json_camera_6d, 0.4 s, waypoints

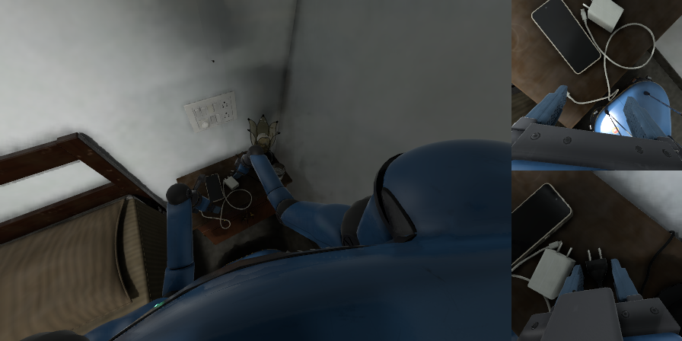R -104 10 960, -46 40 79, 19 -82 53, 48. L -211 154 763, 17 34 93, 88 37 -30, 94. Base. Camera 1426, 0 -55 -84
{"right": {"position": [-0.104, 0.010, 0.960], "rotation": [-0.864, -0.401, -0.304, 0.195, -0.824, 0.532], "gripper": 0.048}, "left": {"position": [-0.211, 0.154, 0.763], "rotation": [0.445, -0.865, 0.233, 0.879, 0.371, -0.299], "gripper": 0.094}, "base": [0.000, 0.000, 0.000]}

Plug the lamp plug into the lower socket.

{"right": {"position": [-0.105, 0.011, 0.960], "rotation": [-0.864, -0.401, -0.304, 0.197, -0.825, 0.531], "gripper": 0.020}, "left": {"position": [-0.211, 0.154, 0.763], "rotation": [0.445, -0.865, 0.233, 0.879, 0.372, -0.299], "gripper": 0.094}, "base": [0.000, 0.000, 0.000]}
